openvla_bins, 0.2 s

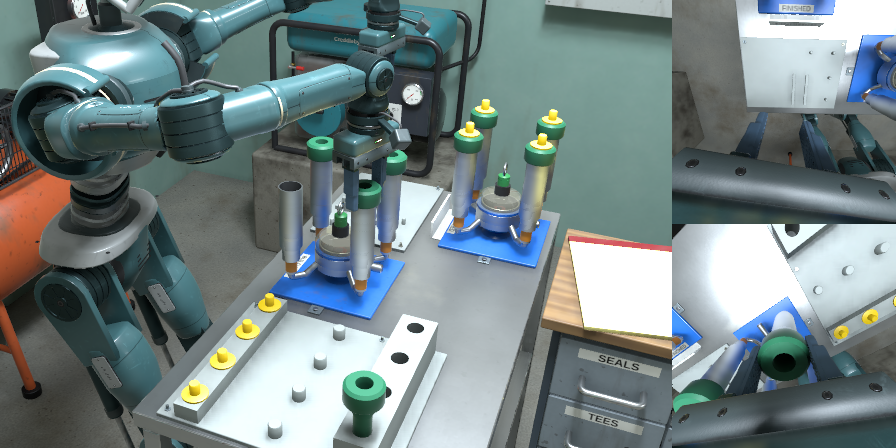R 47 -46 1222, -1 87 49, -68 36 -64, 54. L 93 -291 1545, -1 87 49, -56 40 -73, 42. Base. Camera 783, 2 -87 -49

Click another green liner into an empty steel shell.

128 128 128 128 128 128 167 128 128 128 128 128 128 98 128 128 128
